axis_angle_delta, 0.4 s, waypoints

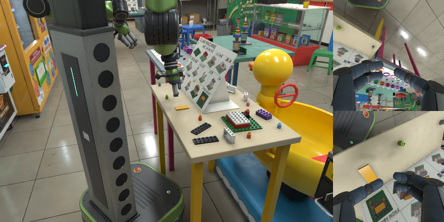R 268 -105 73, 42 14 -90, 67 62 41, 19, tips 0 -19 130, 12 17 131, -12 17 131. L 271 240 243, 42 3 -91, -1 100 4, 20, tips 0 19 130, 12 -18 131, -12 -18 131. Base. Camera -543 -845 542, 62 63 -46, 70 -71 -3

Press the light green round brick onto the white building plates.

right position: 1.5 7.8 -1.5; rotation: 0.16 0.37 -0.92 50.0; gripper: 1.8; thumb: 0.0 0.0 0.0; index: 0.0 0.0 0.0; middle: 0.0 0.0 0.0
left position: 0.0 0.0 0.0; rotation: 0.55 0.11 -0.83 0.9; gripper: 2.0; thumb: 0.0 0.1 0.0; index: 0.0 0.0 0.0; middle: 0.0 0.0 0.0
base: 0.0 0.0 0.0
